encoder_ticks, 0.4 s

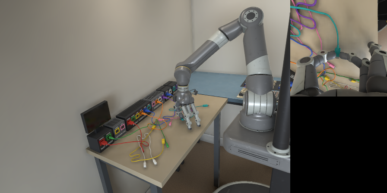R joints 71 32 84 132 -53 58 -135, 435 32 27, 1 8 -100, -92 38 2, 8, tips 0 -20 160, 30 96 176, 0 12 160, -30 95 176. Torso joints 606. Base. Camera -143 940 653, 63 -67 -40, -76 -64 -13
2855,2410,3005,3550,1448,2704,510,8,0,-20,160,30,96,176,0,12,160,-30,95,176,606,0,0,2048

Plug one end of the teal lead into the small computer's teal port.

2818,2424,2960,3567,1423,2671,526,0,0,-3,148,30,95,176,0,-9,146,-30,95,176,606,0,0,2048
